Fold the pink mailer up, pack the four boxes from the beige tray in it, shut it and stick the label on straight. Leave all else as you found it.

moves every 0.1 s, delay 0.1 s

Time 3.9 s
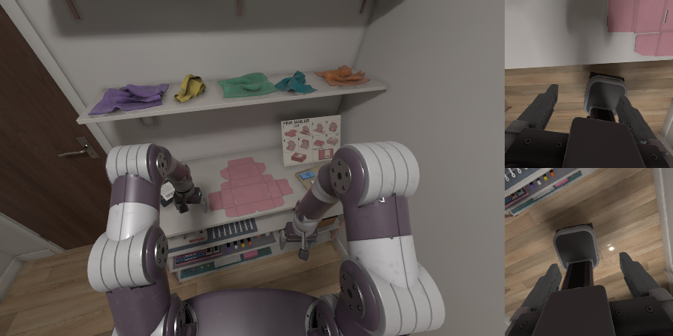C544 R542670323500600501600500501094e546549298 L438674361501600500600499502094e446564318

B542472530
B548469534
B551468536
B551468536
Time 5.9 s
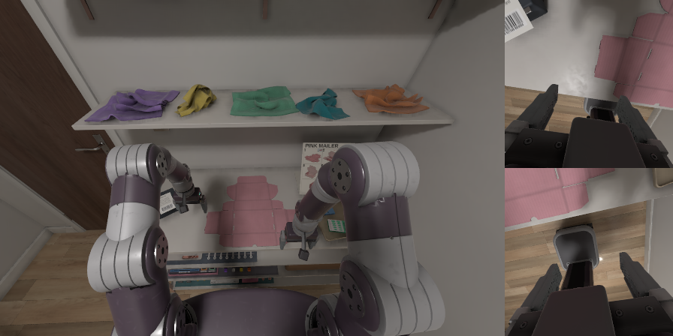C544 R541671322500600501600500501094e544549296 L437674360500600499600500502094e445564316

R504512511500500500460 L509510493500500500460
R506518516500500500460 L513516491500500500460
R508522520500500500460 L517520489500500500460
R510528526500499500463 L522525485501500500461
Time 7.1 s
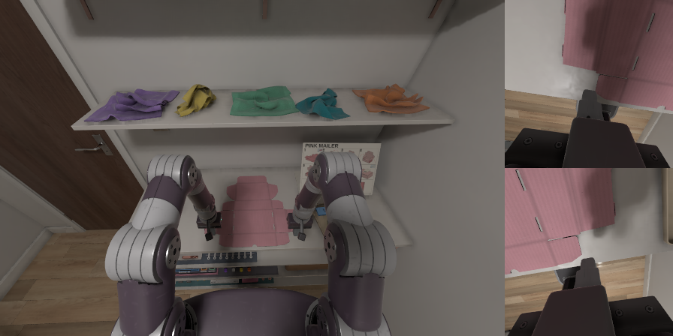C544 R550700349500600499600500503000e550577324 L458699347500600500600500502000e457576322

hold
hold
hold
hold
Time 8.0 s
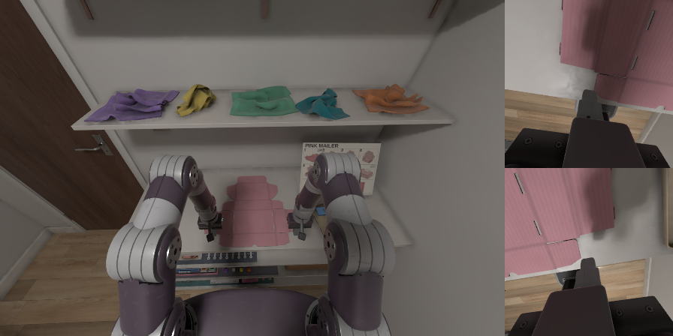C544 R550700349500600500600500503000e550577324 L458700346500600500600500503000e457576322

R500510500 L498511499
R500520502 L497523499
R500523503 L497528499500501500500
R500521502 L498526499
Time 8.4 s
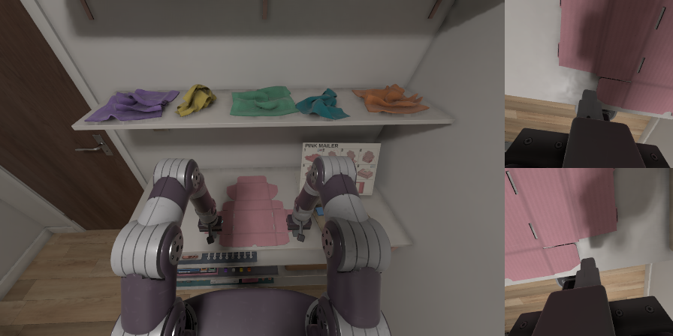C544 R550707350500600500600500503000e550583328 L457708347500600499600500502000e457584325

R500517500 L499520498501500500500
R500512499 L499514498
R500508498 L500510498
R499505499 L500506499
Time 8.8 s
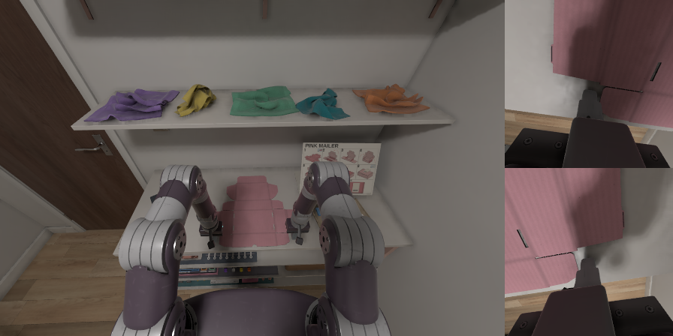C544 R550713350500600500600500503000e550588329 L457715346500600500600500502000e456589327

R499503500 L500504499
R500501500
hold
hold
R500500500
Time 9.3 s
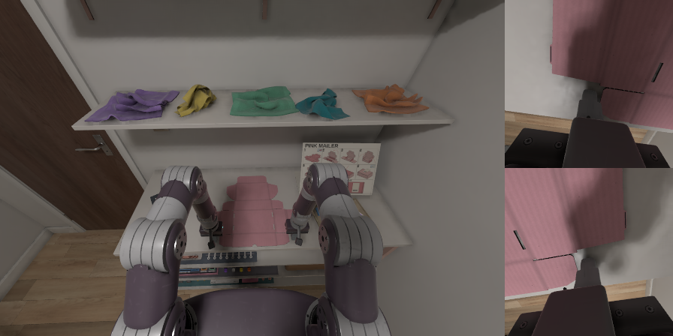C544 R550714351500600500600500503000e550590331 L457715347500600500600500502000e456590328

R500501500
hold
hold
R499501499
R499502499
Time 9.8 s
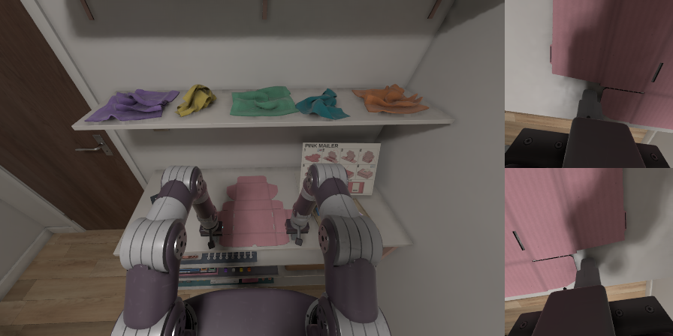C544 R550715351500600500600500503000e550591331 L457715347500600500600500502000e456590328

hold
hold
R497501501 L502501499
R493500502 L504499499
R491499502500500500500 L506499499
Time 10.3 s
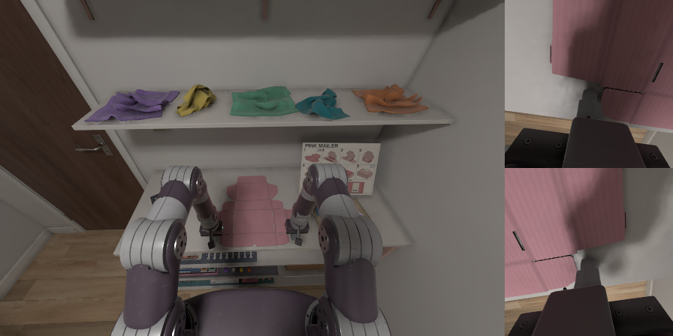C544 R549715351500600500600500503000e549591331 L457715347500600500600500502000e457590328

R492499500 L507499499
R500499499500500500510 L498499499
R500499499500500500505
hold
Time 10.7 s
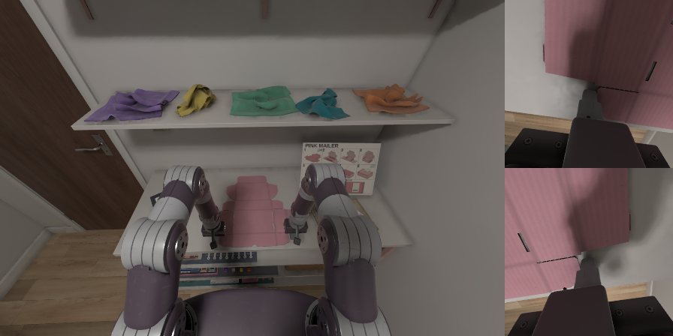C544 R549715351500600500600500503000e549590330 L458715346500600500600500502000e457590328

hold
hold
R499499499 L503499499
R497499499 L504499499
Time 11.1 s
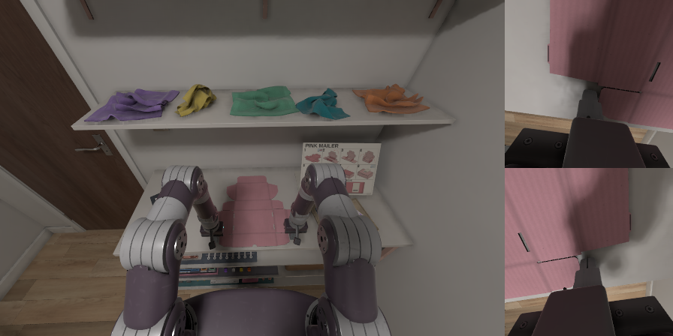C544 R549715351500600500600500503000e549590330 L458715346500600500600500502000e458590327

R496499499 L504499499
R496499499 L504499499
hold
hold
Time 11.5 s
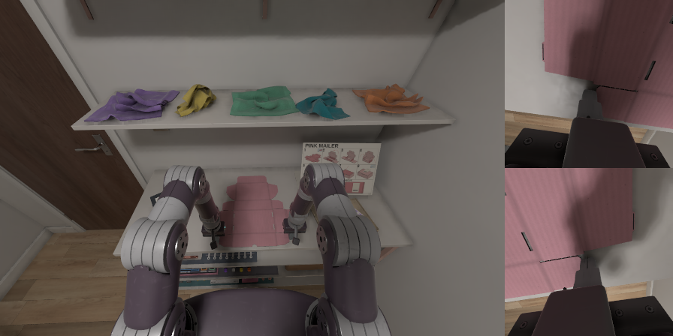C544 R547714351500600500600500503000e548590330 L459715346500600500600500503000e459590327

R498495499 L501495499
R498489499 L502489499
R495483499 L505483499
R494482498 L505482499
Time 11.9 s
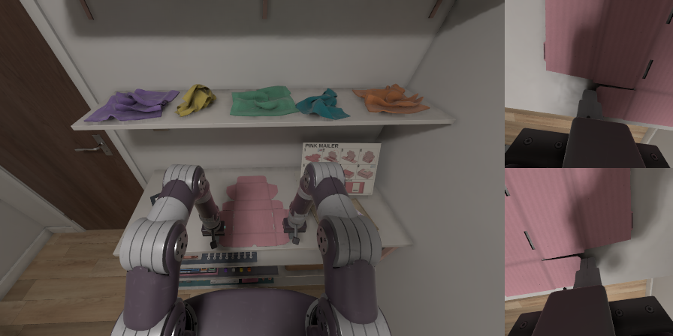C544 R547711351501600500600499503000e547587329 L460712346500600500600500503000e459586326

R501495499 L499494500
R508509500 L492509500
R506514500 L494514500
R500513499 L500513499
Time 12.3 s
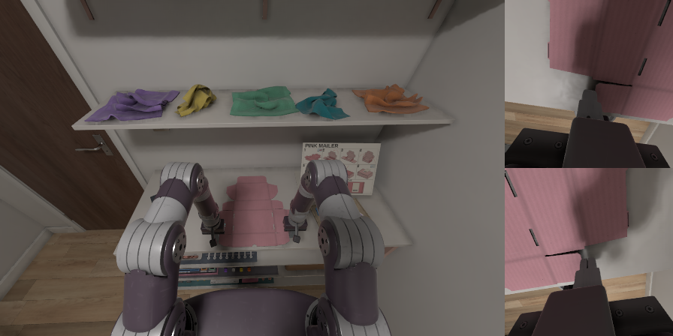C544 R548710351500600500600500503000e548587329 L459711346500600500600500502000e458586327

R496507498 L504507498
R494500498 L505500499500500500500
R495492499 L505492499
R494487499 L506487499
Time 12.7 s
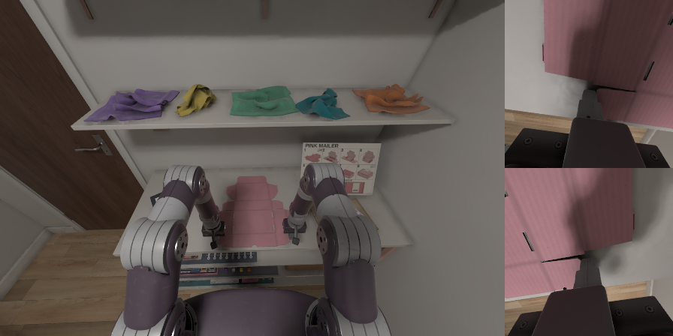C544 R547713351500600500600500503000e547589330 L460714346500600500600500503000e459588327

R491484499 L509484499
R488482499 L513482499
R484484499 L517484500
R480487499 L521487500
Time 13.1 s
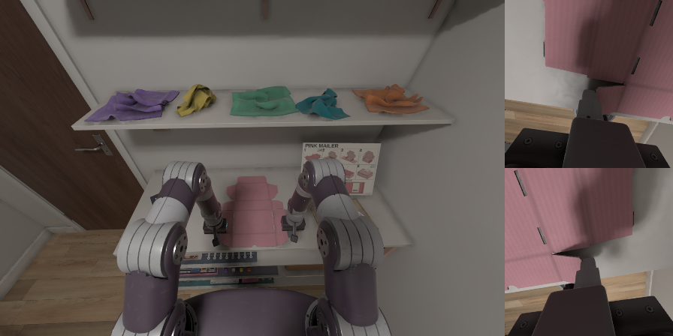C544 R544707351501600500600499503000e545584328 L462708346499600500600501503000e461583325

R474492499 L527493500
R469497499 L531498500
R470500499 L529499500
R473504498 L527503499
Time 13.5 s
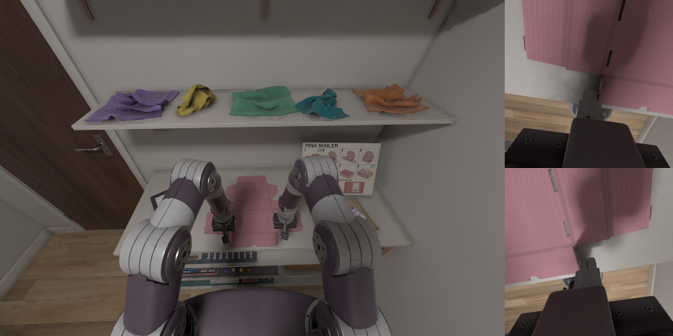C544 R532703351501600500600499503000e535581325 L475704347499600500600501503000e471581322

R478510498 L522510499
R484516499 L517516500
R490518499 L510518499
R495516499 L505516499
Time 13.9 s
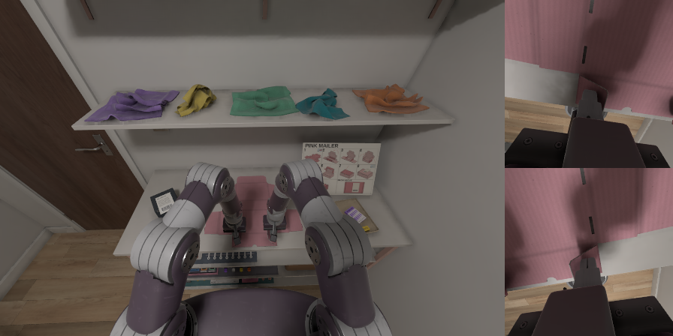C544 R523709351500600500600500502000e530587327 L483709347499600500600501502000e476587324

R498511499 L501511499
hold
R501492499 L499492499
R504482499 L497482499
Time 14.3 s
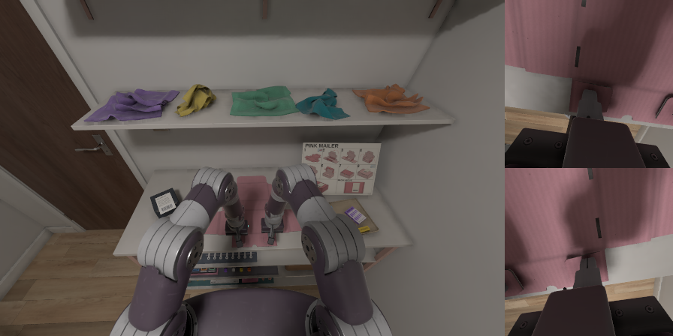C544 R523712350500600500600500503000e529588327 L484713346500600500600500502000e477588324

R511476499 L489476499
R519474499 L481474499
R523477499 L476477499
R524481500 L475481498
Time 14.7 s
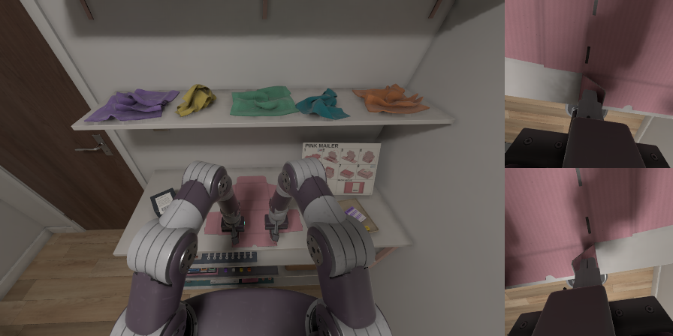C544 R527703350500600500600500503000e533581325 L479704347500600500600500502000e473581322

R520484500 L480484498
R514486500 L486486499
R507491499 L493491499
L498497499
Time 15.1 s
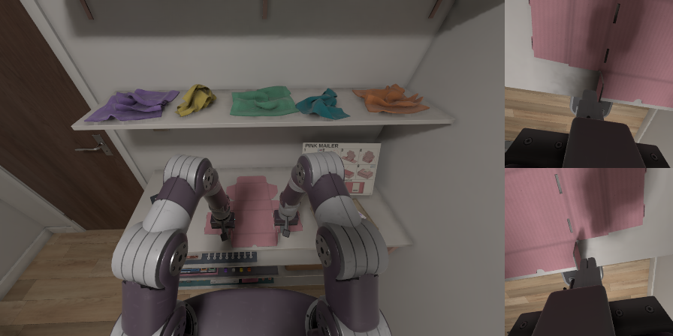C544 R536696351500600500600500503000e540574323 L470696347500600500600500502000e466574319

hold
hold
R495498499501500500540 L505497498500500500540
R489497497501500500540 L511497497500499500540
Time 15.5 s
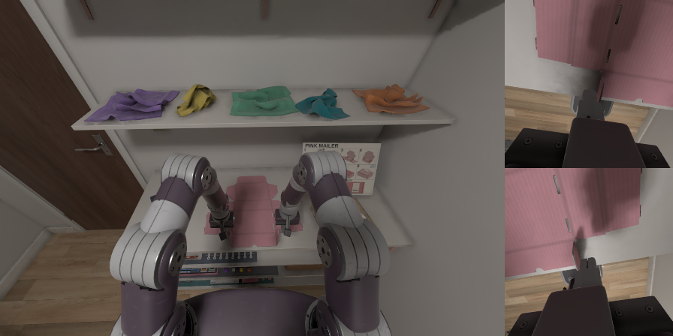C544 R536695350500600500600500503000e540574322 L471696346500600500600500502000e466574319

R485502497500500500540 L514502498500499500540
R485508497500500500511 L515508499500500500510
R490515499 L510515499
R496520499 L503519499
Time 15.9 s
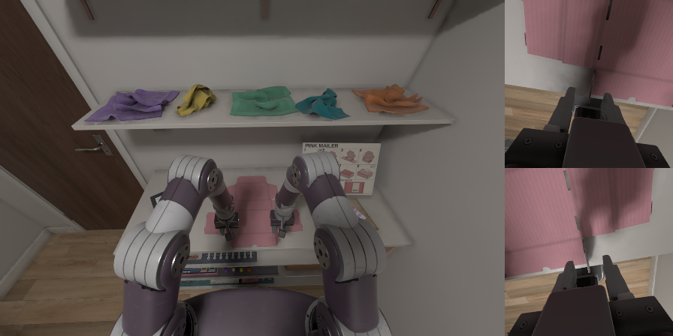C544 R530698350500600501600500503044e535577324 L477698346500600500600500503044e470577320

R499518499 L500518499
R500513499 L500513499
R501506499 L500506498
R500501499 L500501499
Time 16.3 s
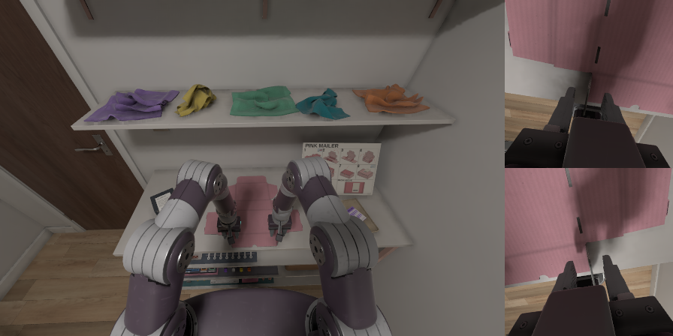C544 R530705350500600500600500503044e535582325 L477705346500600499600500503044e471582322

hold
hold
R500499500500500500460 L500499500500500500460
R500499500500500500460 L500499499500500500460
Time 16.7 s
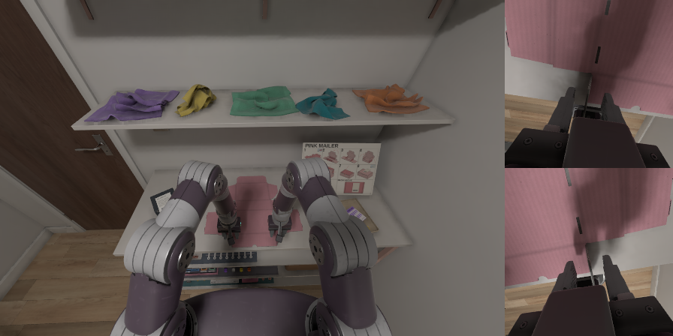C544 R530705350500600501600500503044e535582326 L477706346500600500600500503044e471582323

R500499499500500500471 L500499499501500500465
hold
R501499499 L499498499
R501498498 L498497498
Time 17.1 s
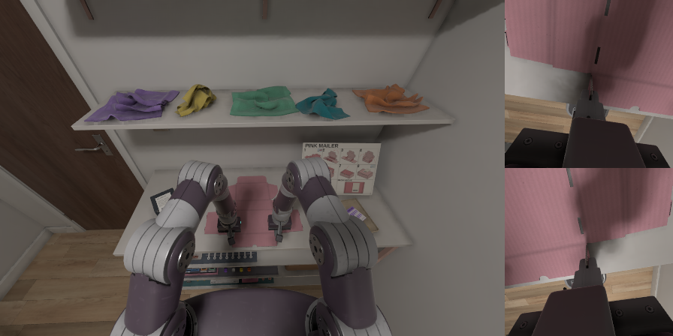C544 R529705350499600501600501503002e535582326 L477705346500600500600500504002e471582322

R497497494 L494497493
R492498489 L489498488500501501500
R488499484 L486499484
R487499482 L484499482
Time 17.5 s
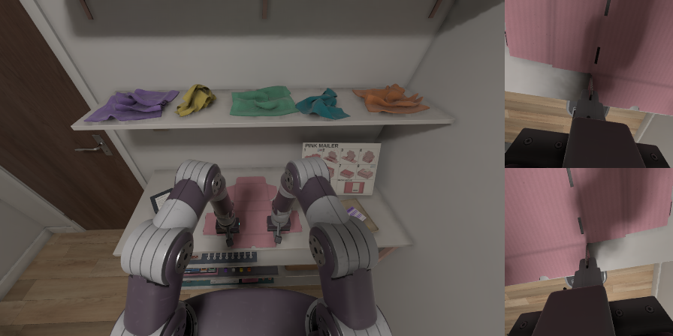C544 R527704347499600501600501503002e532581324 L474705343501600500600499503002e469580321

R489499484 L486499484
R492499488 L489500488
R496501492 L493501492
R499502496 L496501496
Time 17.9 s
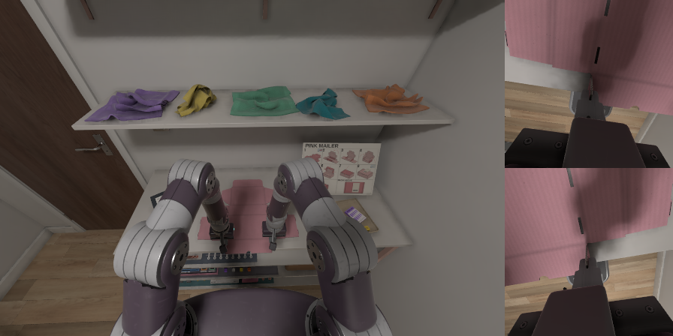C544 R522704341499600501600501503002e529580322 L470705338501600500600499503002e467579321

L498501499
R502500499 L499500499
hold
hold
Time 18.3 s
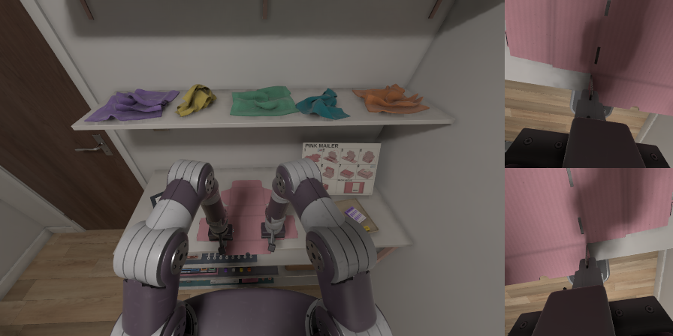C544 R522705341499600501600501502002e528581322 L469705337500600500600500503002e466580321

R500499499500500500500
hold
hold
hold
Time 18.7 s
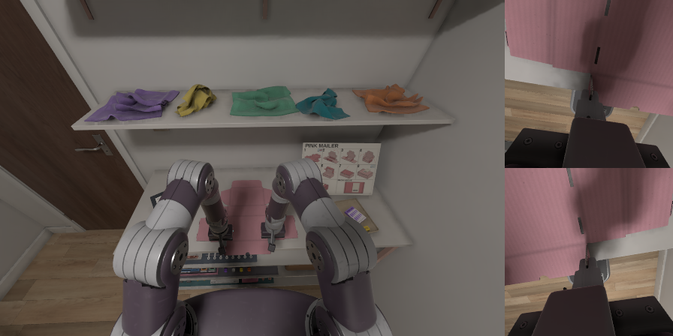C544 R521705341499600501600501502002e528580322 L469705337500600500600500503002e466580321

R502500499500500499518 L500499499500501500518
R503500499
R502500499500500499500
R501498499 L500498499
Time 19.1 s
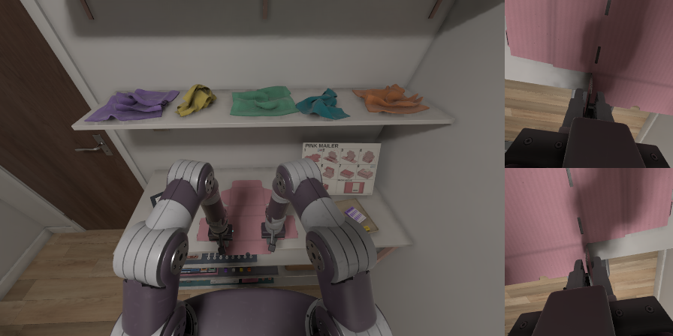C544 R522705341499600501600501502020e529581322 L469705337500600500600500503020e466580321

R500490499 L500491499
R500483499 L500483499
R500479499 L500478499
R500479498 L500479499
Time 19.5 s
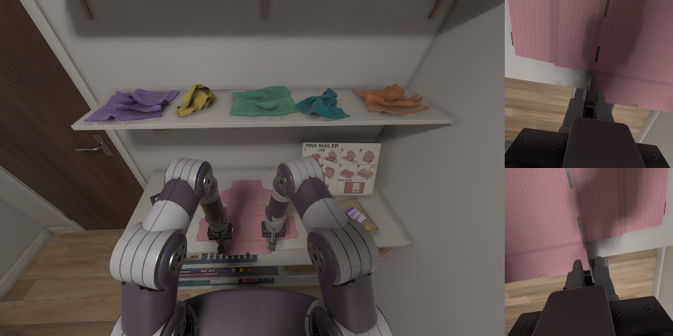C544 R522701341500600501600500502020e529577321 L469702337500600500600500502020e466576319

R500487499 L500487499
hold
hold
R500499500
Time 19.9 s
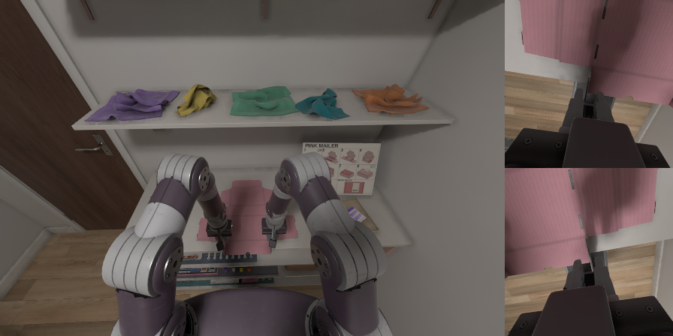C544 R522696341500600501600500502020e530573319 L469696337500600500600500502020e465572317

R501498501500500500480 L499499500500500500480
R506498508 L494498508
R511498519 L488498519
R517499531 L482498531
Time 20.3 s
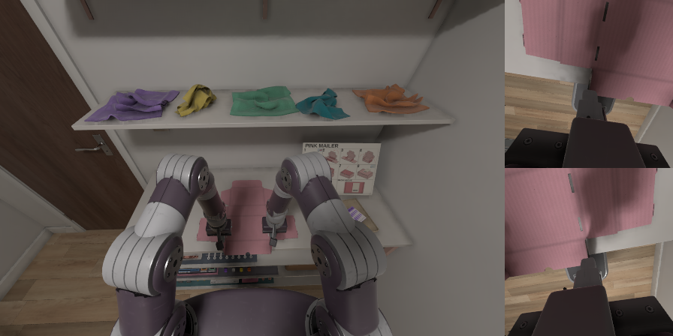C544 R524695344500600501600500502000e532573320 L467696341500600500600500502000e463572319

R521500540 L477499540
R522503546 L476503545
R520506549 L477507548
R519509551 L479509549501500501500
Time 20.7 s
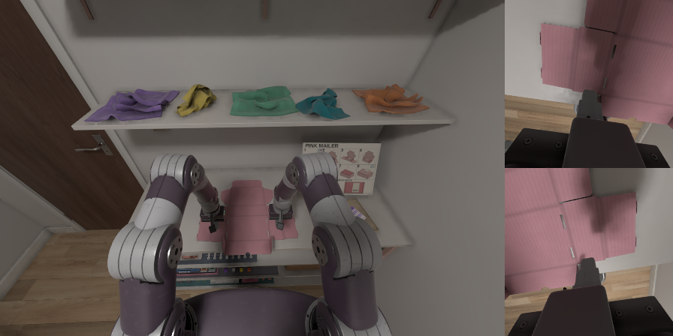C544 R533696362500600500600500502000e539581327 L458697358501600499600499503000e456580325

R518512550 L480512548
R516518543 L483518543
R513523535 L486523535
R507525521 L492524520
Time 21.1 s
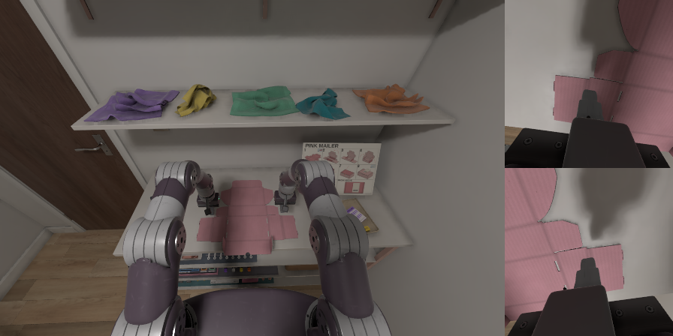C544 R540703382500600499600500502000e544598335 L450704378500600499600500502000e451596333

R503523509 L496523508
R501518501 L499518502
R500513499 L500513499
R500510499 L500510499
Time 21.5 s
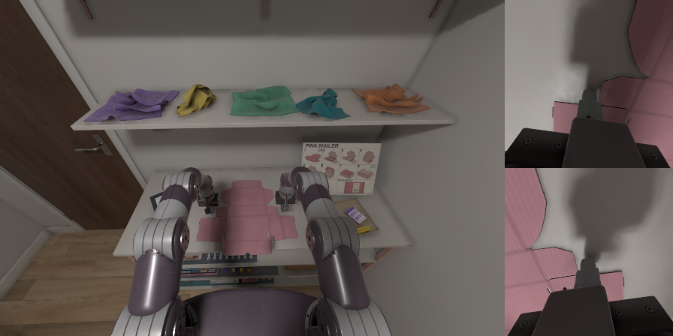C544 R541712387500600500600500502000e545606336 L448712382500600499600500502000e450604334

R500507500 L500507499
hold
hold
hold
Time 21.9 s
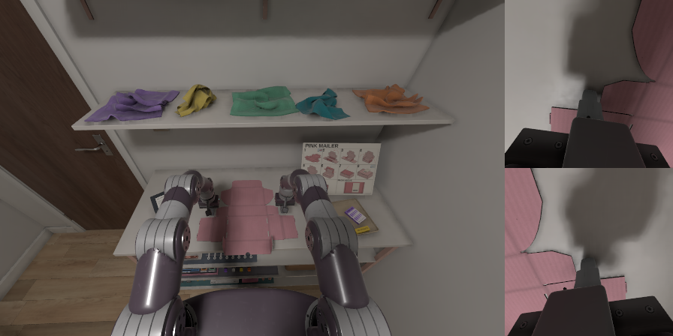C544 R541715387500600501600500502000e545608338 L448715383500600500600500502000e450607335

R500501499 L501500499
R499500499
R496500498 L504499499
R492500497 L506500500
R491500497 L507500499
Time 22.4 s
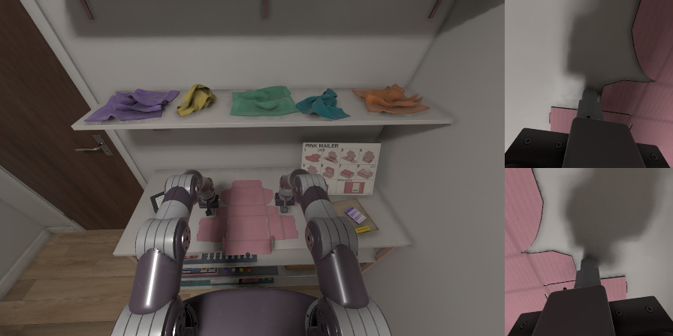C544 R541714387500600501600500502000e544608337 L448715382500600500600500502000e451606335

R492500497 L507500499
R495500498 L505500499
hold
hold
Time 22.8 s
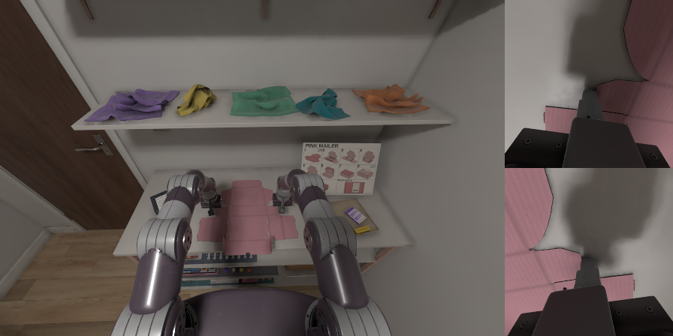C544 R538715386500600501600500502000e542608337 L451715383500600500600500502000e452606335

R498495499 L503495499
R497490499 L503490499
R495483499 L505483499
R494481498 L506481499
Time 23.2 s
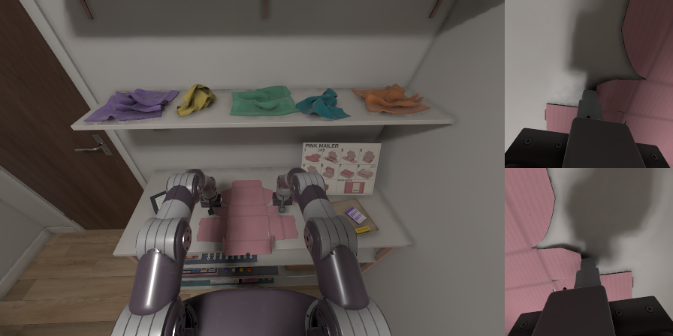C544 R538711386501600501600499502000e542604336 L451712382499600500600501503000e453603334

R500493499 L500493499
R507509499 L493508499
R506514500 L495514500
R500512500 L501512500
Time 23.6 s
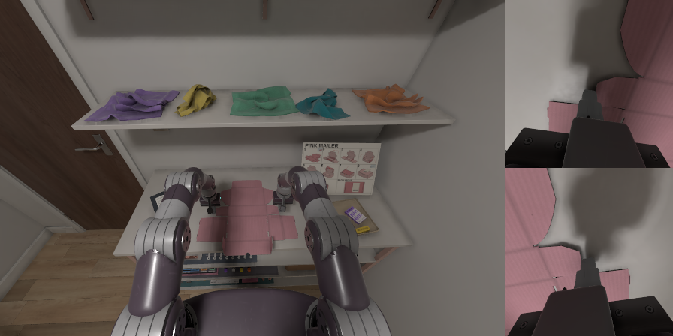C544 R539712386500600500600500502000e543606336 L450713382500600500600500502000e452604334

R497506499 L504506499
R495500498 L505499499
R495492499 L505493498
R493487499 L507487498
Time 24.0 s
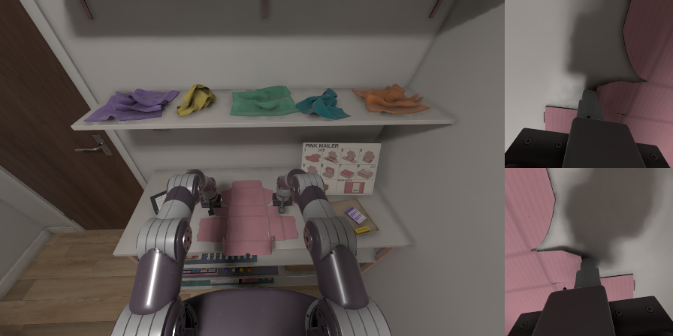C544 R538714386500600500600500502000e542607337 L451714382499600500600501503000e452606335

R490483499 L510483499
R487482499 L514482499
R483484499 L518485499
R479488499 L522488499
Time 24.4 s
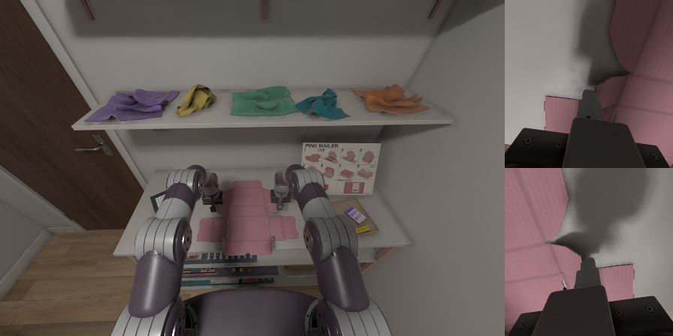C544 R533705387501600501600499503000e539600336 L455706383499600501600501503000e455599334

R474494499 L528494499
R470498499 L532499500
R471498499 L530500500
R474502498 L527503499
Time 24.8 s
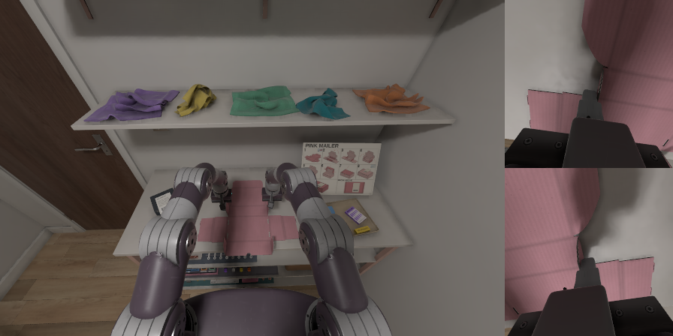C544 R521704386500600500600500502000e532600334 L467704383499600500600501503000e463598333

R478510498 L522510498
R483516498 L517516499
R490518499 L510518500
R496517499 L505516499
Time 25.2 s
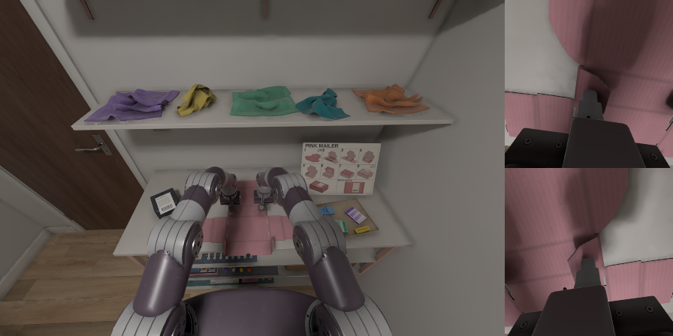C544 R514710386500600500600500502000e528607335 L475711383499600500600501503000e467604334

R499511499 L502511499
L500504499
R501493499 L498493499
R503484499 L496483499
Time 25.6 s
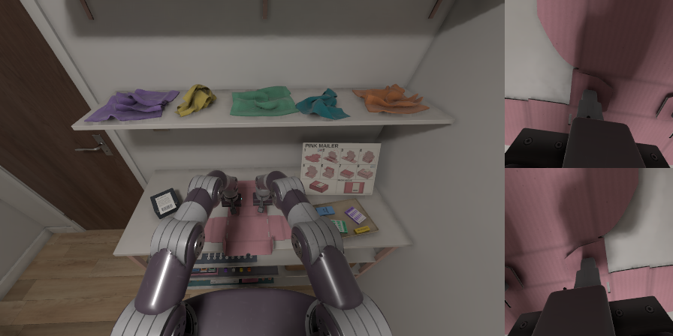C544 R513712386500600500600500502000e528610335 L475713383500600500600500502000e467607334

R511475499 L489475499
R519473498 L481473498
R524476499 L477476498
R525480500 L476480498
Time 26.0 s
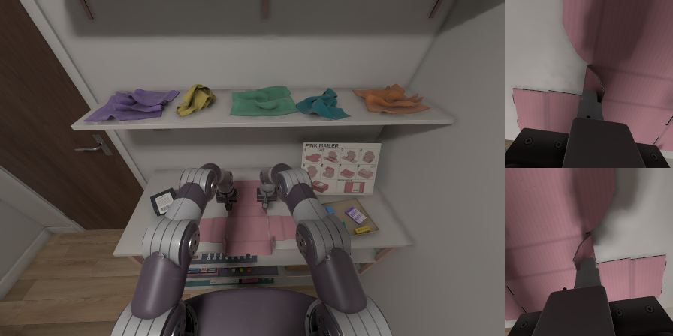C544 R521701386500600501600500502000e532598334 L468702383500600500600500502000e463596333

R520483500 L480483499
R513486499 L487486499
R507492499 L493491499
R503497498
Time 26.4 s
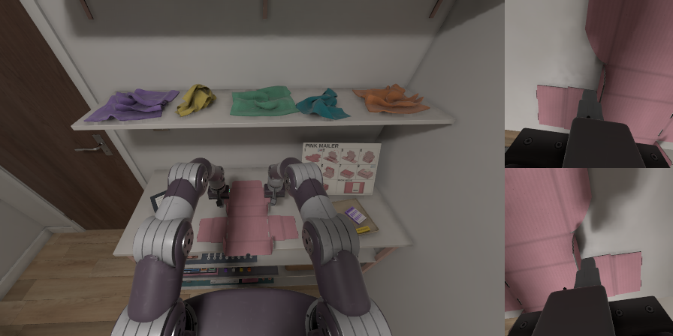C544 R527696386500600501600500502000e536593333 L462697383500600500600500502000e459591331

hold
R500499499
R499499498500498500540 L499499498
R494497491500485500540 L492499494499500500500
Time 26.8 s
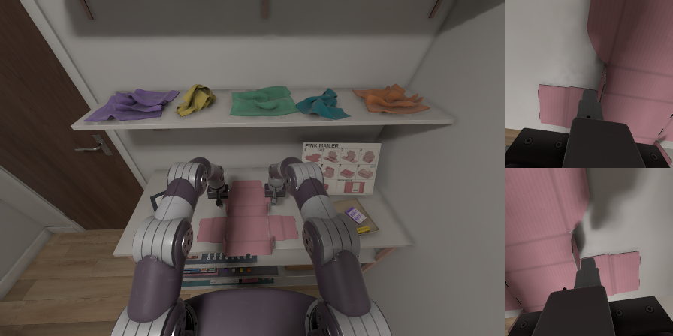C544 R527696386500600500600500504006e536593333 L461697382500600500600500502000e459591331

R488494483500471500540 L484499488
R484493479500463500540 L475499483498500500500
R484494478499462500540 L469499478497500500500
R483498479499462500500 L464500475496500500500
